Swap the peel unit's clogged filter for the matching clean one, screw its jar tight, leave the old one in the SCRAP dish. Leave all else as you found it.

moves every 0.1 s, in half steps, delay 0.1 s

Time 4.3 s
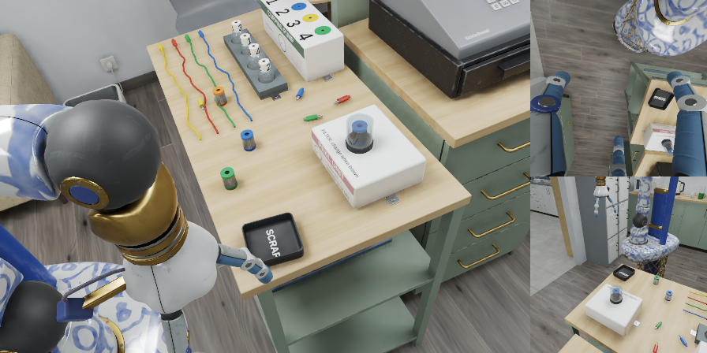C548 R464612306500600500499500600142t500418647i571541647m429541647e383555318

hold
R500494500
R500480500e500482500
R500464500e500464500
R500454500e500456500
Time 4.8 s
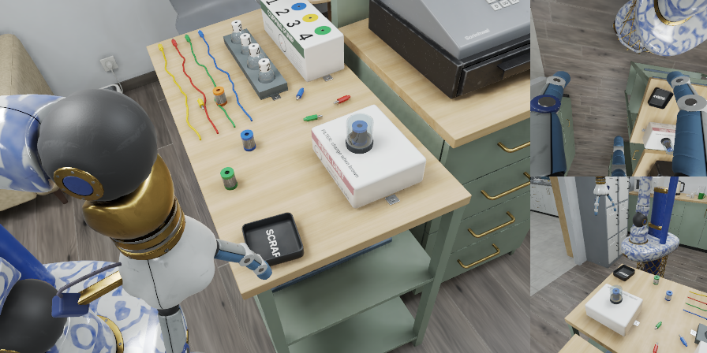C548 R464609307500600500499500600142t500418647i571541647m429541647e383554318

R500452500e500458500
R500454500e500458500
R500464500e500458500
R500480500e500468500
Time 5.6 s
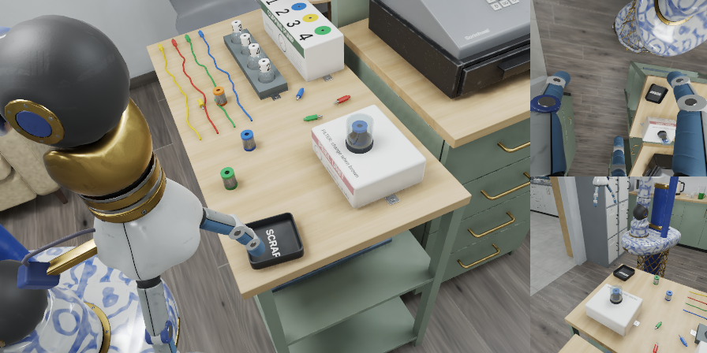C548 R464597307500600500499500600142t500418647i571541647m429541647e383540318

hold
B500502502
B501509507
B502518515
R501500504 B502527522
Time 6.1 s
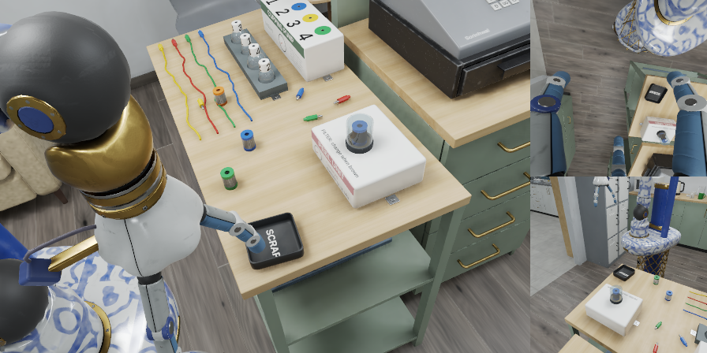C548 R464597308500600500498500600142t500418647i571541647m429541647e383540320

B502534528
B503540533
B503545538
B503549541
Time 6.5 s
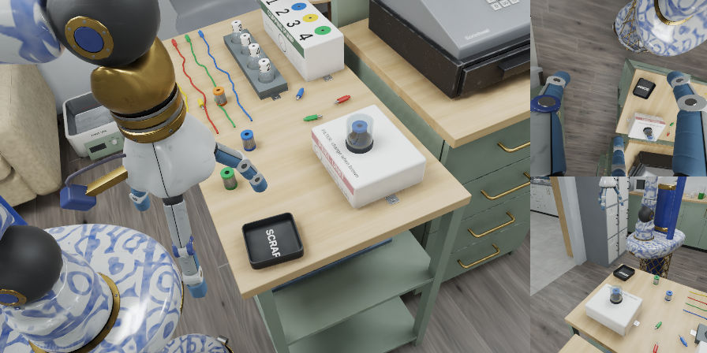C548 R465597331500600500489500599142t500418647i571541647m429541647e384540335

B504551542
B504551542
B503550542
B503548540
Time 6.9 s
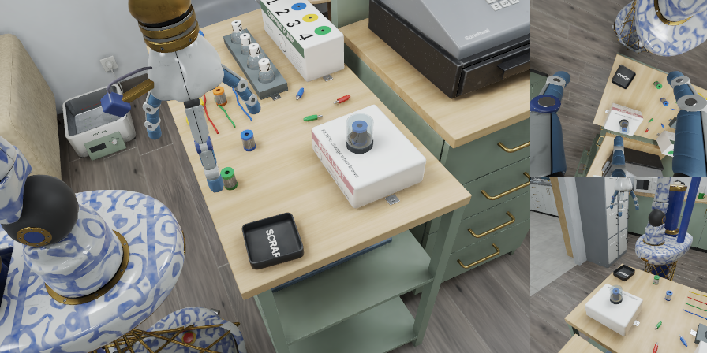C548 R464597365500600500477500597142t500418647i571541647m429541647e383540358

B503544537
B503539532
B502531526
B502523519
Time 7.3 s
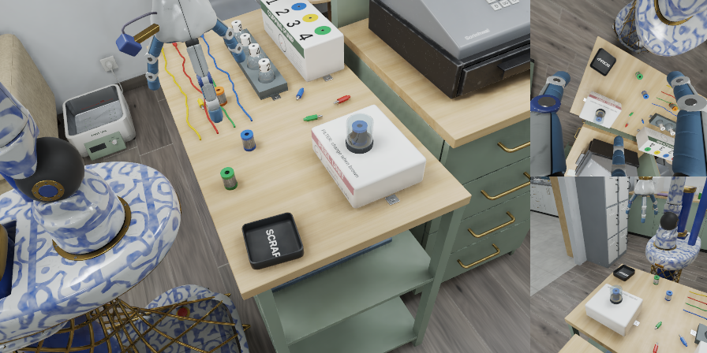C548 R459597395500600500466500594142t500418647i571541647m429541647e379540379

B501515512
B501507505
hold
hold
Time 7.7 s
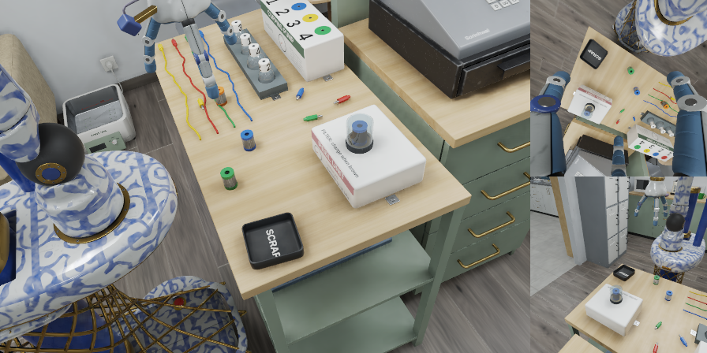C548 R456597405500600500462500592142t500418647i571541647m429541647e377540386

hold
hold
hold
hold
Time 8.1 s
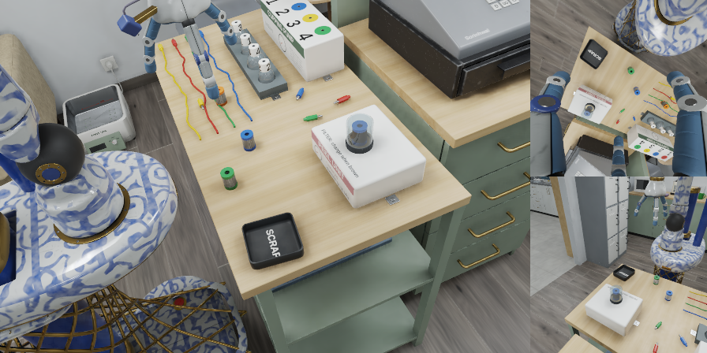C548 R456597405500600500462500592142t500418647i571541647m429541647e377540386

R510506503500520500500t500505500i496498500m504498500
R523512508500544500500t500510500i491495500m509495500
R538520511500570500500t500511500i490494500m510494500
R549526515500590500500t500510500i491495500m509495500
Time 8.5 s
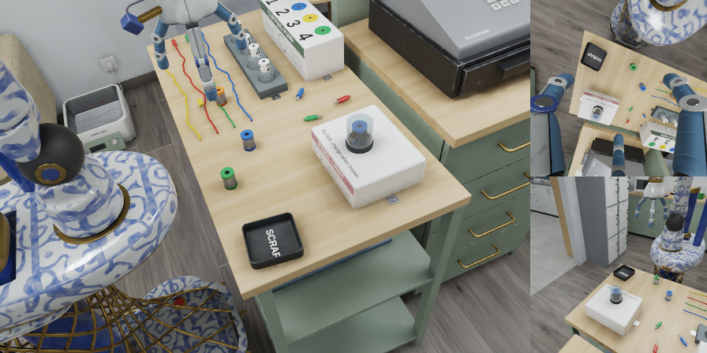C548 R460599406500600500484500599133t500426647i564537647m436537647e379540387

R555530516500602500500t500507500i491495500m509495500
R556532518500608500500t500506500i491495500m509495500
R556530518499608498500t500505500i491495500m509495500
R555532516500606497500t500506500i491495500m509495500
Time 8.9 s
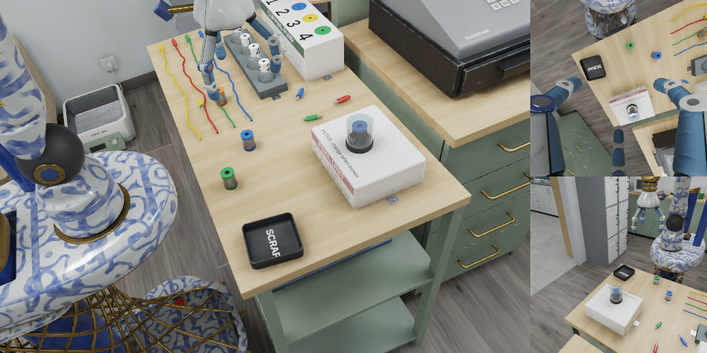C548 R472606410499600500559501581109t500435647i553531647m447531647e391540391

R556534518500608497500t500507500i497498500m503498500
R556532518502608499500t500508500i497498500m503498500
R556532518500608497500t500508500i497498500m503498500
R553532517499608498500t500503500i489494499m511494499
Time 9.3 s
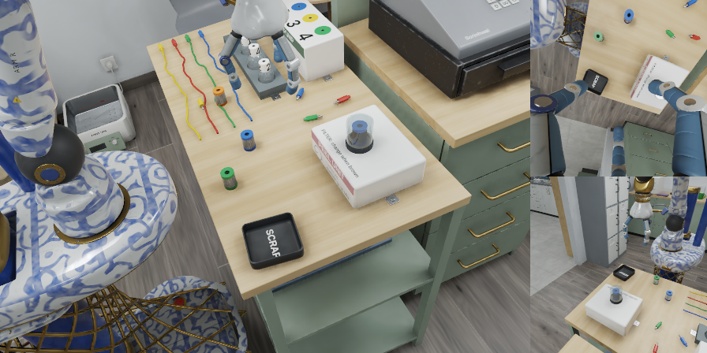C548 R484614414499600500599501511095t500444647i548528647m452528647e404543395

R552532516500608497500t500498500i499499500m501499500
R555534516500608497500t500501500i501500500m499500500
R552536516502606499500
R552536516500608497500
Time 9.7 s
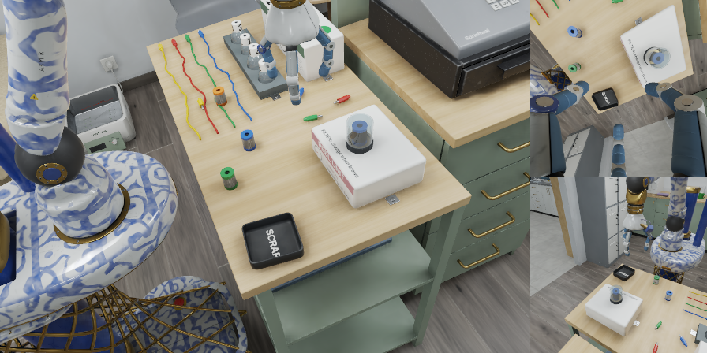C548 R496621418499600500575500434088t500446647i544525647m456525647e416547400

R552536516499608498500
R552538516499608498500
R552540516500608497500
R549540515500608497500
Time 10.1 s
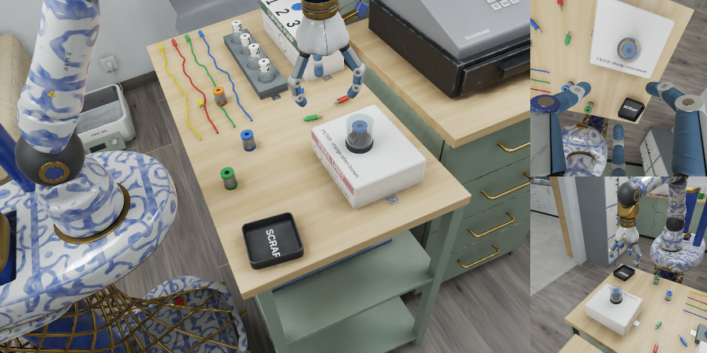C548 R509631422499600500490500400088t500447647i545526647m455526647e430557409

R546540515500606497500
R548542517500608497500
R544544515499604498500
R540542513499596498500
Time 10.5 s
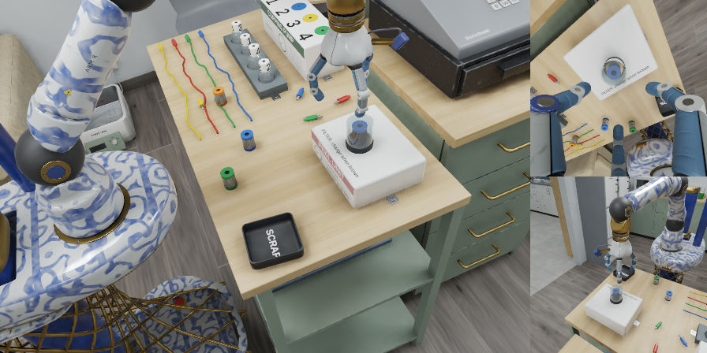C548 R519639425499600500427500432088t500447647i545526647m455526647e438565415

R529532508500574497500
R518522504500550497500
R507510502502524499500
R503502500
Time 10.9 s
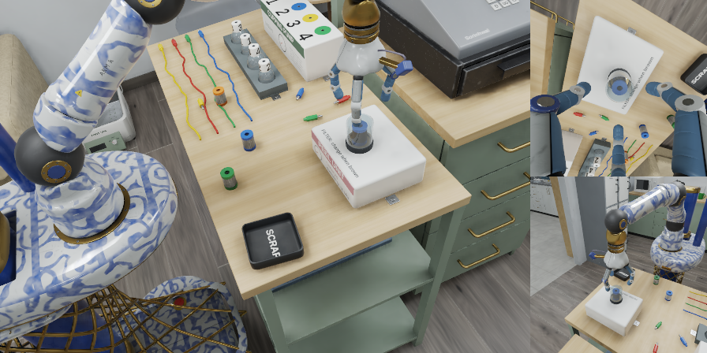C548 R524646427500600500403500476088t500447647i545526647m455526647e444573419

R500500500500500500500
hold
R500502500500502500500t500502500i498499500m502499500
R499512496500508500500t500504500i496498500m504498500
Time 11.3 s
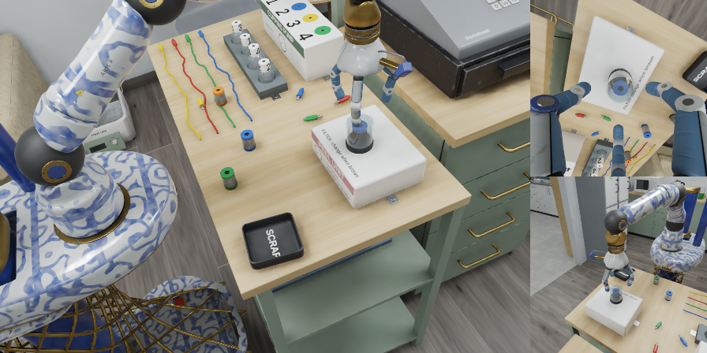C548 R524646427500600500403500476088t500447647i545526647m455526647e444574419

R497524492500514500500t500504500
R498536494500514500500t500505500i496498500m504498500
R499544496500508500500t500505500i496498500m504498500
R499550498t500505500i496498500m505498500
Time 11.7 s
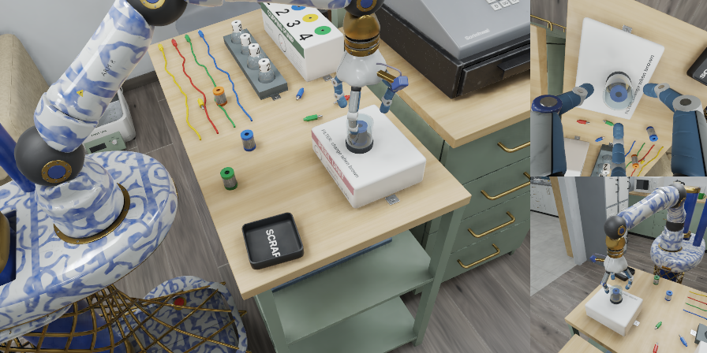C548 R524653426500600500401500485079t500453647i541524647m459523647e444574420

R500544500t500505500i496498500m505498500
R500538500t500505500i495497500m505497500
R500528500t500506500i495497500m505497500
R498514501t500506500i495497500m505497500
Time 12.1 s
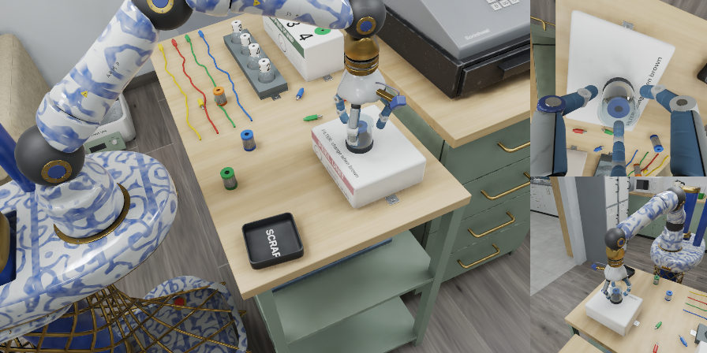C548 R524663426499600500401499485065t500460647i535520647m465520647e446578421

R500504500t500506500i495497500m505497500
Rt500506500i495497500m505497500
Rt500506500i495497500m505497500
Rt500506500i495497500m501499500
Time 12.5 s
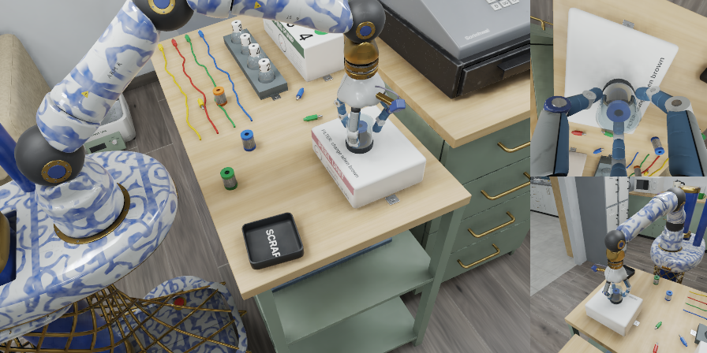C548 R524663426499600500401500485054t500466647i530518647m469518647e446578421

Rt500501499i495497499
Rt500513495i485492494m516491494
R498500501500498500500t500524490i472484486m531482485
R500498500500478500500t500533484i463478476m540477475
R500498500500454500500
R498498501500426500500
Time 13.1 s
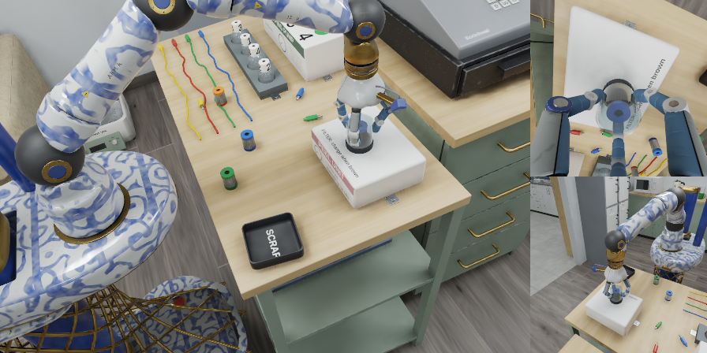C548 R524663426499600500402499479048t500468646i526517646m470516647e446578421

R498496501500402500500i467477478m540480477
R498498501500388500500m541480476
R499498498500386500500
R499498498500386500500
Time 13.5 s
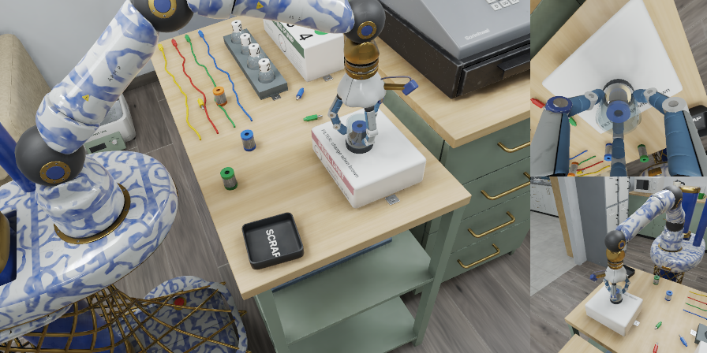C548 R524663426500600500438500421048t500469646i527516646m471516646e447576417

R499498498500386500500
R498498497500386500500
R498498497498386501500
R500498497498384501500i464479477m537478476
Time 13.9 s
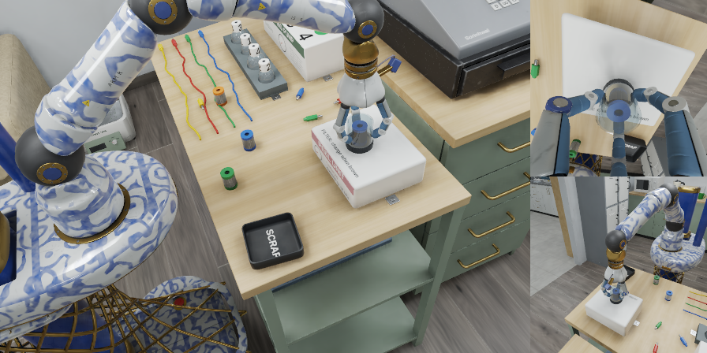C548 R524663426500600500521500402048t500469646i528515646m472517646e448574412

R500498497501386502500
R500498497501386502500
R500498497500386500500
R500498497500386500500
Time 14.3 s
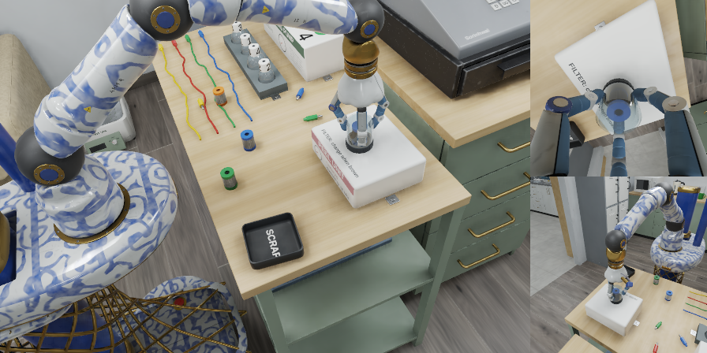C548 R524663426500600500589500454048t500469646i528515646m472517646e449574407

R502498496498386501500
R502498496498384501500
R502498496500384500500
R502500496500386500500
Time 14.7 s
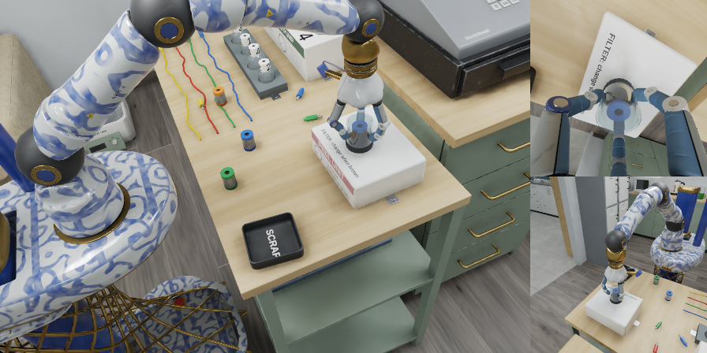C548 R524663426500600500592500540048t500468646i528515646m472517646e450574402

R500500497500388500500i463480477m536477477
R502500499498388501500
R502500499498386501500
R502500499500386500500
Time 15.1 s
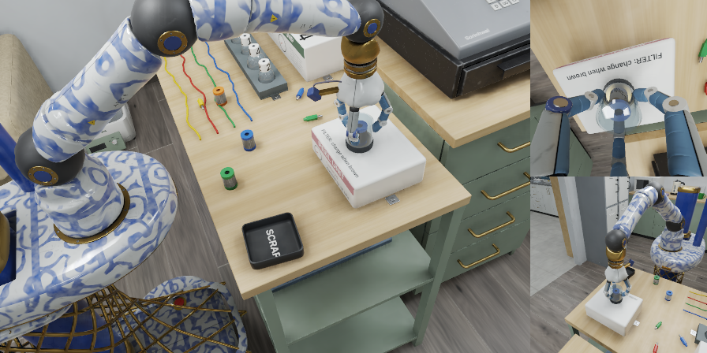C548 R524663426500600500528500596048t500469646i528515646m472517646e452575397

R502500499500384500500
R502500499500384500500
R502500499498386501500
R502500499498386501500
